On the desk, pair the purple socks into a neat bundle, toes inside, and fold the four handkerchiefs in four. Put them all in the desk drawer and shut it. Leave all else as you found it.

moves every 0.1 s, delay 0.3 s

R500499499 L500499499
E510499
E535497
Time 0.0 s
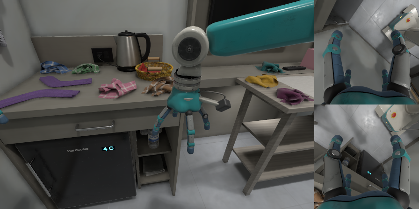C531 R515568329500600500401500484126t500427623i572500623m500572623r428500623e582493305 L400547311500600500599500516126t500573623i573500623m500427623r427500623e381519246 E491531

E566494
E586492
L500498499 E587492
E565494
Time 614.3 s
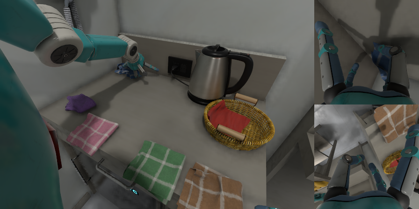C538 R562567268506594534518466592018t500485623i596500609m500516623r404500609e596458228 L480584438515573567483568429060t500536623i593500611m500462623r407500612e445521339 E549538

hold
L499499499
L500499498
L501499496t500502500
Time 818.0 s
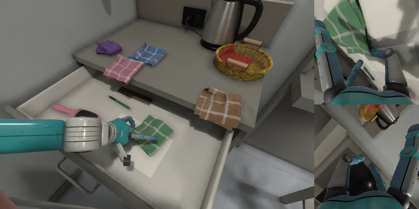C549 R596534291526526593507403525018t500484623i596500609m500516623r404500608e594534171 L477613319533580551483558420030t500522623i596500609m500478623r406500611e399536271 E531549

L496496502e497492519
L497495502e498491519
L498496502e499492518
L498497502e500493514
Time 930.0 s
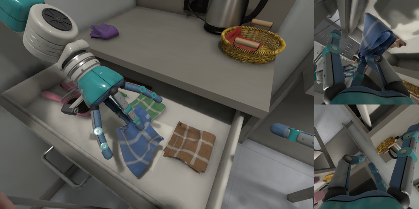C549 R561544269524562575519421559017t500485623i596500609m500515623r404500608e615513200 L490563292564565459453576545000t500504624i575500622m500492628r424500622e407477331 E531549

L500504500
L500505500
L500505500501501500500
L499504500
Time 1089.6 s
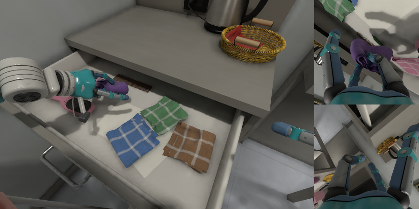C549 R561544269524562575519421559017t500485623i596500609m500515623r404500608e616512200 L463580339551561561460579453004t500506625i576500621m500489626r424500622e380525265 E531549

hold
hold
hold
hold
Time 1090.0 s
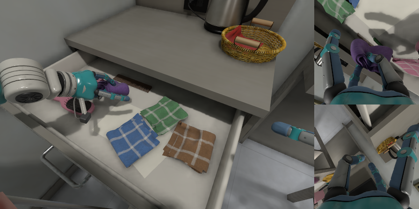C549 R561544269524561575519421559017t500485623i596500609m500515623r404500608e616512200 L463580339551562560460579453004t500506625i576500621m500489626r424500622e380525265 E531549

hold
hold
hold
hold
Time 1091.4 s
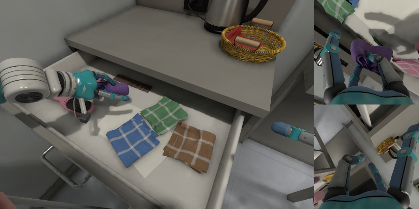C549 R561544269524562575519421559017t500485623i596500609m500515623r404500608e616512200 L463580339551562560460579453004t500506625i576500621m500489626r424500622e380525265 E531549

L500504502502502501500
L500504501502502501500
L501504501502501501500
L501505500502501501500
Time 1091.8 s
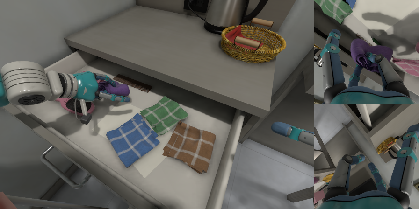C549 R561544269524561575519421559017t500485623i596500609m500515623r404500608e616512200 L463582339551561561459579455004t500506625i576500621m500489626r424500622e381526265 E531549

L500505500502502501500
L500504500502502501500
L500504500
L500505499
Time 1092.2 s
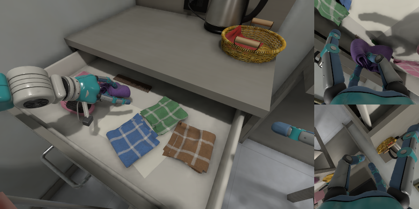C549 R561544269524562575519421559017t500485623i596500609m500515623r404500608e616512200 L463585340551560562456580459004t500506625i576500621m500489626r424500622e382527265 E531549

L501504498498499500500
L502503497497499501500
L502503497498499501500
L502503497498499500500
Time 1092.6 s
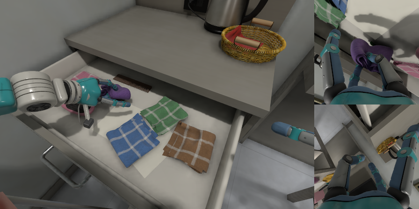C549 R561544269524562575519421559017t500485623i596500609m500515623r404500608e616512200 L463587340552559562455580461004t500506625i576500621m500489626r424500622e383528265 E531549

L502503497498499500500
L502503497498499500500
L502502497498499500500
L503502497497499500500
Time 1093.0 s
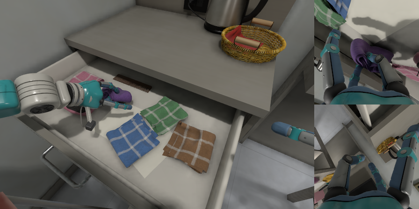C549 R561544269524562575519421559017t500485623i596500609m500515623r404500608e616512200 L464589339550562560455579457004t500506625i576500621m500489626r424500622e384529265 E531549

L503503497497499500500
L502503497498499500500
L502503496497498500500
L502503496497498500500
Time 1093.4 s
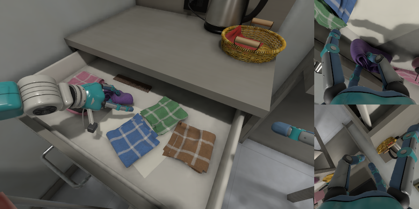C549 R561544269524561575519421559017t500485623i596500609m500515623r404500608e616512200 L465591337549564559456577453004t500506625i576500621m500489626r424500622e385530265 E531549

L502503497497499500500
L501503497497499500500
L501503497497498501500
L502502497
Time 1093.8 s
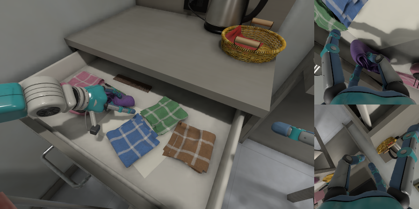C549 R561544269524562575519421559017t500485623i596500609m500515623r404500608e616512200 L466593336548566557457575449004t500506625i576500621m500489626r424500622e386531265 E531549

L502501498498499500500
hold
hold
hold
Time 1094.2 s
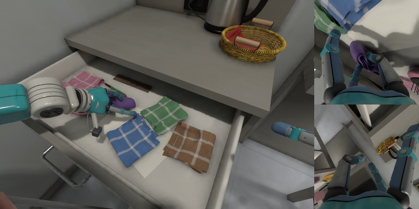C549 R561544269524562575519421559017t500485623i596500609m500515623r404500608e616512200 L467595335546569556458572446004t500507625i576500621m500489626r424500622e387531265 E531549

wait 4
L499499499497500503500m500525485
L499499499494500505500t500490493i505500498m500518489r495500498
L500500499492500506500t500501496i512500494m500505494r486500492
L499500499492500507500t500508498i517500489m500496497r484500490
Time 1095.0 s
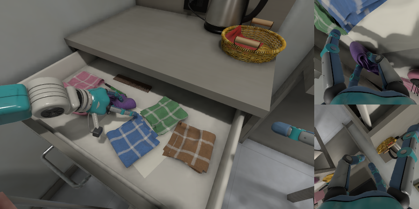C549 R561544269524561575519421559017t500485623i596500609m500515623r404500608e616512200 L467595334546570555458571444004t500507625i576500621m500489626r424500622e388531265 E531549

L500499499492500507500t500508499i514500490m500494498r486500490
L500500499492500506500t500507499m500494499r490500492
L499500499492500506500i506500495
L499500500493501506500t500501500m500499500
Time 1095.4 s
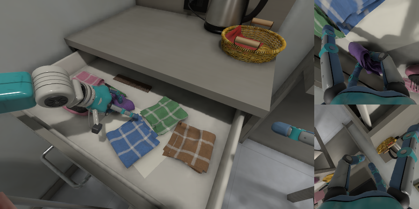C549 R561544269524561575519421559017t500485623i596500609m500515623r404500608e616512200 L467595334538580546451560436010t500512623i588500615m500488623r412500615e387530272 E531549

L500499500495501504500t500499500
Lt500497499m500504498
Lt500493497i496500503m500511495r502500502
Lt500491496i495500504m500514493r504500504
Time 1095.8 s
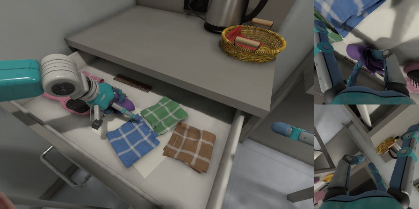C549 R561544269524562575519421559017t500485623i596500609m500515623r404500608e616512200 L467596333532587538447549431020t500517623i595500609m500484623r405500609e389529279 E531549

Li495500504m500511495r505500504
Lt500496498i495500504m500506497r505500504
Lt500499500i495500504m500503499r505500504
Lt500500501i494500504m500501500r505500504
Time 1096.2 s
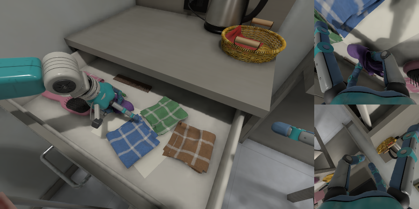C549 R561544269524562575519421559017t500485623i596500609m500515623r404500608e616512200 L467596333531588536446547430006t500511621i593500611m500491620r406500610e389528280 E531549

Lt500501501i494500504m500500501r506500504
Lm500499501r503500502
Li500500501r500500499
Li503500498r497500498
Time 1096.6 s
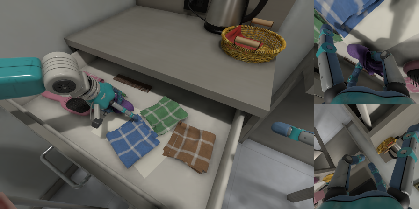C549 R561544269524562575519421559017t500485623i596500609m500515623r404500608e616512200 L467596333531588536446547430008t500512622i587500616m500490621r412500615e389528280 E531549

Lt500501501i505500497m500499501r496500497
Li506500495r496500497
Li507500495r496500497
Li506500495
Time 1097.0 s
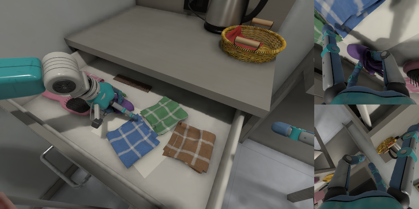C549 R561544269524562575519421559017t500485623i596500609m500515623r404500608e616512200 L467596333531588536446547430010t500513622i587500616m500489622r413500615e389528280 E531549

Lt500499500r497500498
L500499499
L499499498498500502500t500503500i502500498m500495501r498500498
L499499498496500504500t500510500i502500498m500489501r497500498e502498509
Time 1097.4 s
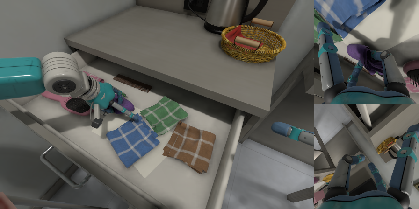C549 R561544269524562575519421559017t500485623i596500609m500515623r404500608e616512200 L467596333531588536446547430012t500514623i592500613m500488623r409500613e389528280 E531549

L499499498496500504500t500513500i503500498m500485500r497500497
L498499498496499504500t500511500m500488500r497500498
L498498497495499504500t500506500
L499499497495500503500
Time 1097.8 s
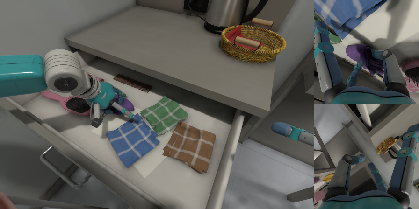C549 R561544269524561575519421559017t500485623i596500609m500515623r404500608e616512200 L466596333528590533444543429019t500517623i594500610m500485623r407500611e390528282 E531549

L499499498496500503500
L498499498496500504500
L498499498495500504500
L499499498496500504500
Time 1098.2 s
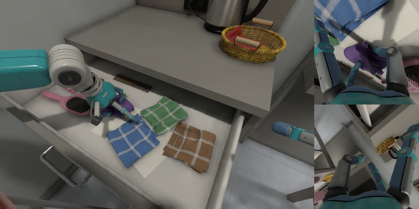C549 R561544269524562575519421559017t500485623i596500609m500515623r404500608e616512200 L465596331522594526443534426041t500528623i597500608m500473623r403500608e391528285 E531549

hold
L500499499499500501500
hold
hold
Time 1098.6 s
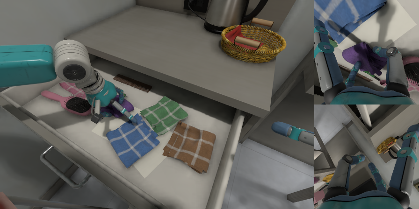C549 R561544269524562575519421559017t500485623i596500609m500515623r404500608e616512200 L465596331517596521441527424042t500528623i597500608m500473623r404500608e393527287 E531549

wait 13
L499496499
L498492497
L498488496501501499500
L498485497502501498500
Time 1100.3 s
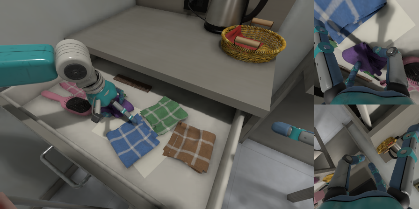C549 R561544269524562575519421559017t500485623i596500609m500515623r404500608e616512200 L465596330516597520441526424042t500528623i597500608m500473623r404500608e393527288 E531549

L498483497503501497500
L498481497504502497500
L498481497505502497500
L498481497505502496500
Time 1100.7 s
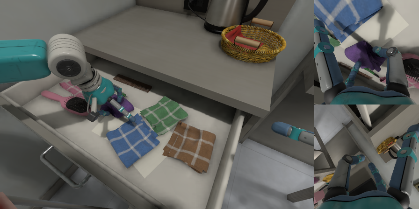C549 R561544269524562575519421559017t500485623i596500609m500515623r404500608e616512200 L464592329518596521440528425042t500528623i597500608m500473623r404500608e390526287 E531549

L497482496504502496500
L496482495503502497500
L495482494504501497500
L495483494504501497500
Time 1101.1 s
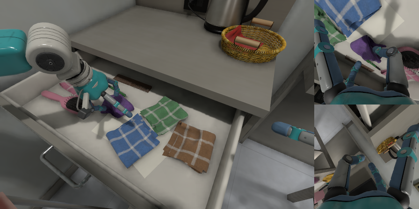C549 R561544269524562575519421559017t500485623i596500609m500515623r404500608e616512200 L463584328523593527440536428042t500528623i597500608m500473623r404500608e385523285 E531549

L494484493504501496500
L493483493504501496500
L493483492503502497500
L492483492504502497500
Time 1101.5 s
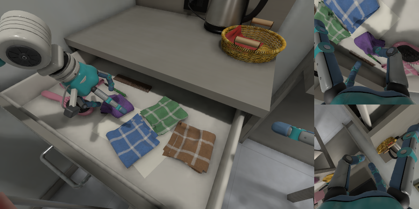C549 R561544269524561575519421559017t500485623i596500609m500515623r404500608e616512200 L461576326528590532440543432042t500528623i597500608m500473623r404500608e379519282 E531549

L492484491504501496500
L491484491504501496500
L491486491503501497500
L491488492503501498500
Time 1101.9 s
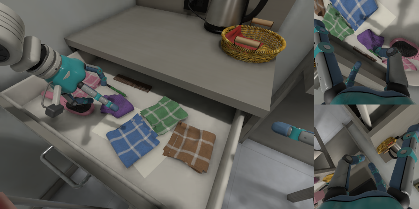C549 R561544269524562575519421559017t500485623i596500609m500515623r404500608e616512200 L458569323534587536441550436042t500528623i597500608m500473623r404500608e373514278 E531549

L493490493503501498500
L495492494502501498500
L497495497
hold
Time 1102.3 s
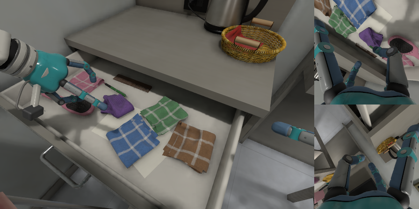C549 R561544269524562575519421559017t500485623i596500609m500515623r404500608e616512200 L455563319538583540443556440042t500528623i597500608m500473623r404500608e367508272 E531549

hold
L495500499500499500500t500495500m500504500
L490500497500498499500t500488500m500512500e494491494
L485500495500498499500t500488500m500512500
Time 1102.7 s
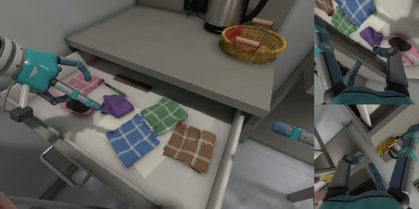C549 R561544269524562575519421559017t500485623i596500609m500515623r404500608e616512200 L453561318540582541443558441042t500528623i597500608m500473623r404500608e365505270 E531549

L481501494501498499500t500497499m500503499
L478502492501497498500t500494497i498500502m500509496r501500501
L477502490500496498500t500498499i499500500m500502499r501500500
L478503490500496498500t500494498i498500501m500508497r501500501
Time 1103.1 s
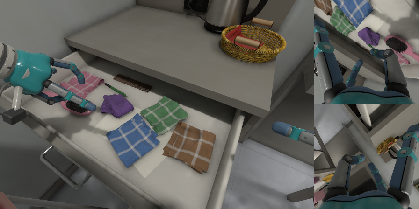C549 R561544269524562575519421559017t500485623i596500609m500515623r404500608e616512200 L449562317540581542445558440024t500518623i597500608m500480624r404500608e362501267 E531549

L479503490501496498500t500492497i496500503m500511495r504500503
L479503488501496498500t500491496i495500504m500514494r505500504
L479503487501497498500i496500503m500510495r506500505
L480504487500497498500t500506503i507500494m500492504r496500496
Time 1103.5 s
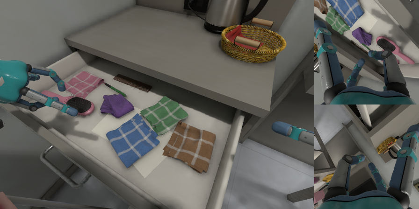C549 R561543269524561575519421559017t500485623i596500609m500515623r404500608e616512200 L439563313540580544450560438015t500514622i594500610m500486621r406500610e358494258 E531549

L482504486500496498500t500504503i507500494m500493504r497500497
L482504484501495497500t500505503i509500493m500493504r495500496
L481504482501494497500t500498499i504500497m500503499r497500498
L480504481500494497500t500502502m500497503r498500498
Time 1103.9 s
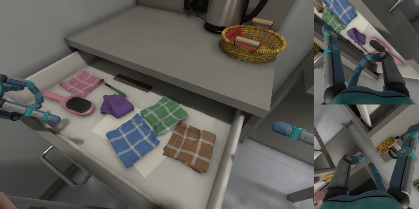C549 R561543269524561575519421559017t500485623i596500609m500515623r404500608e616512200 L430565308540578547455562436000t500508619i588500616m500495617r409500613e356488246 E531549

L482505482500494497500i503500497r497500497
L488505487501495497500t500503502e504495483
L493505492501496498500e500496498
L494505494500496498500m500499500e495492510
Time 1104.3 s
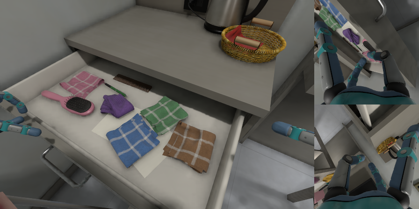C549 R561543269524561575519421559017t500485623i596500609m500515623r404500608e616512200 L422567300540576551463564433007t500511621i594500611m500491621r406500611e357484233 E531549

L496506494500496497500e494493515
L497512495500495497500
L497519496501494496500
L497523496502493495500
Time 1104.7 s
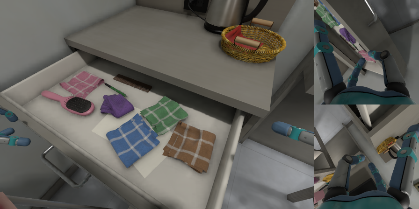C549 R561544269524561575519421559017t500485623i596500609m500515623r404500608e616512200 L417570296539574555471566431014t500514623i596500609m500487623r404500609e357481230 E531549

L498525497502494495500
L500523500502496496500
L501519502502498498500
L501515502502499499500
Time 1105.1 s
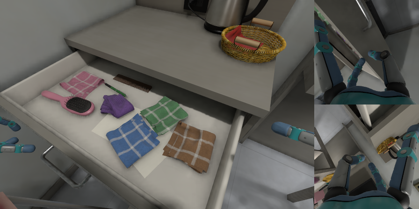C549 R561544269524562575519421559017t500485623i596500609m500515623r404500608e616512200 L416577294538572558479568430014t500514623i596500609m500487623r404500609e361488224 E531549

L501510501501499499500
L501504501
hold
hold
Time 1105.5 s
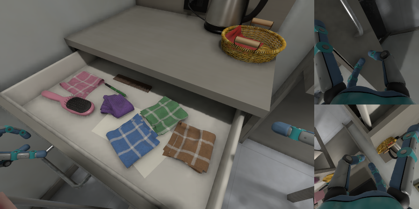C549 R561544269524562575519421559017t500485623i596500609m500515623r404500608e616512200 L416587295539567563487572431014t500514623i596500609m500487623r404500609e368499218 E531549

hold
L500499501
L501500502500500499500
L502500503501500499500
L502499503
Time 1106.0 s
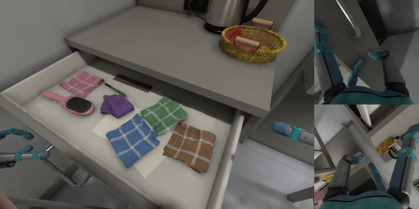C549 R561544269524561575519421559017t500485623i596500609m500515623r404500608e616512200 L416589295539567563488572431014t500514623i596500609m500487623r404500609e369500218 E531549

L502499504
L503499504
L503499504501500499500
L502499504
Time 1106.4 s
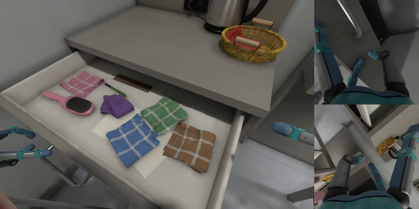C549 R561544269524561575519421559017t500485623i596500609m500515623r404500608e616512200 L417589296539566564488572432014t500514623i596500609m500487623r404500609e370501218 E531549

L503499505
L504499506m500497501
L504500506501500500500
L505500507m500495502
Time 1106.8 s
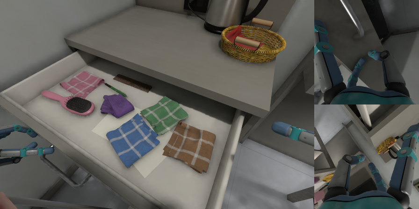C549 R561544269524561575519421559017t500485623i596500609m500515623r404500608e616512200 L418589298540565564489573433012t500514623i596500609m500489622r404500609e370502219 E531549

L505499507501500499500
L505499508501501499500m500494502
L505499509501501499500
L506499509501500499500
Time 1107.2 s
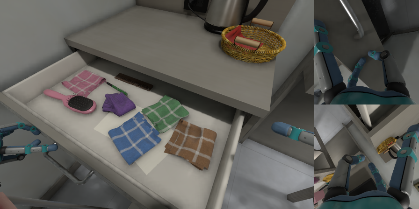C549 R561544269524561575519421559017t500485623i596500609m500515623r404500608e616512200 L419589300540565565489574433012t500514623i596500609m500489622r404500609e370504220 E531549

L506499509m500493503
L506500510502500500500
L507500511502500499500m500492503
L507499511502500499500
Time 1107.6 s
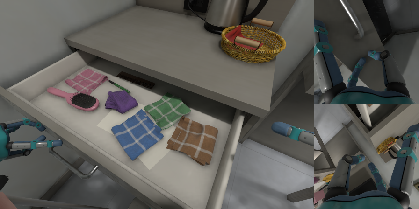C549 R561544269524561575519421559017t500485623i596500609m500515623r404500608e616512200 L421589303541563566490575435012t500514623i596500609m500489622r404500609e371506222 E531549

L507499511m500492503
L507499512502501499500
L508499512m500492503
L508499512502500499500m500491503
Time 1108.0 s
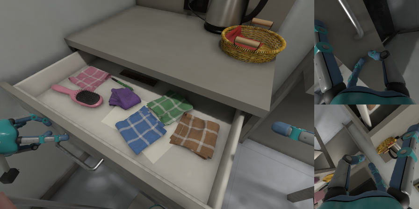C549 R561544269524561575519421559017t500485623i596500609m500515623r404500608e616512200 L423589307542561568491577436013t500514623i596500609m500488622r404500609e372509224 E531549

L508499512502500499500
L508499512502500499500
L508499512502500498500
L508499513m500492503
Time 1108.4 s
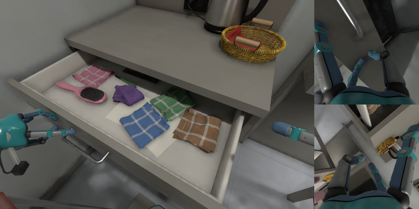C549 R561544269524561575519421559017t500485623i596500609m500515623r404500608e616512200 L426590311543559569492578438013t500514623i596500609m500487623r404500609e373512227 E531549

L508499512502500499500m500492503
L508499512502500499500
L507499512502501499500
L508499512502501499500
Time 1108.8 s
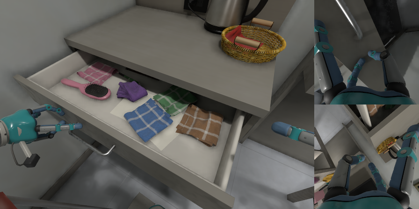C549 R561544269524561575519421559017t500485623i596500609m500515623r404500608e616512200 L429590316544556570494580440014t500514623i596500609m500486623r404500609e374516230 E531549

L508499512502500499500
L508499512502500499500m500493503
L508499512502500499500
L508499512502500499500m500494503
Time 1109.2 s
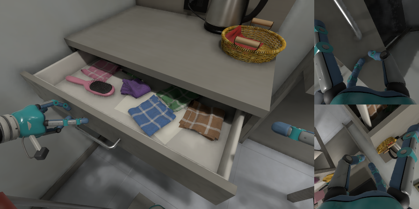C549 R561544269524561575519421559017t500485623i596500609m500515623r404500608e616512200 L432590320545554571494581442015t500514623i596500609m500486623r404500609e376519232 E531549

L508499512502500499500
L508499512m500495502
L508499512502501498500
L507499512m500496502
